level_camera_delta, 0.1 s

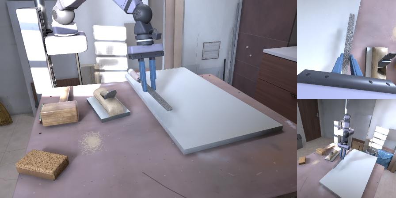R -1 329 800, 8 98 -19, -92 0 -39, 25. Camera 402, 0 43 90, 100 1 0

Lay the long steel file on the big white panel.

R516505550500505500487
